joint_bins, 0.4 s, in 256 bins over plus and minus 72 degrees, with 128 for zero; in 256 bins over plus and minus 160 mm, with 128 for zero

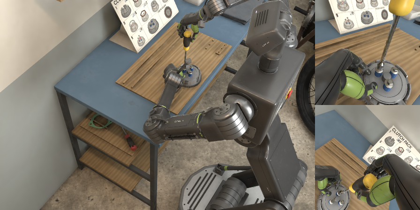R joints 107 63 -100 130 65 -72 66, 438 -212 274, 1 -1 -100, 100 9 1, 34, tips 22 23 124, 20 74 125, 3 71 125, -13 69 122, -27 70 109. L joints 52 11 -84 85 -146 34 -101, 441 -183 56, -21 -62 -76, -94 33 -1, 10, tips 19 -29 124, 17 -63 125, 7 -44 73, -10 -41 65, -21 -39 59. Torso joints 465. Base. Camera -167 980 1434, 34 -53 -78, -84 -55 1

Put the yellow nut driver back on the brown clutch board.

128 128 128 128 128 128 127 122 126 124 128 128 131 128 129 132 128 128 132 128 128 133 128 128 128 128 128 128 128 128 33 128 128 128 128 128 128 128 128 128 128 128 128 128 128 128 128 128 128 128
